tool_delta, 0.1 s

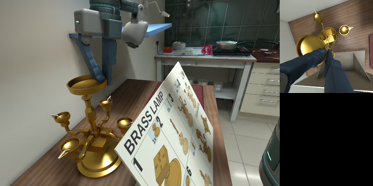R -96 135 349, -14 98 -11, 74 18 65, 5. Base. Camera 412, -2 45 89, 100 5 0

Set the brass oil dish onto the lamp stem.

R526502505501499500495 B500500500
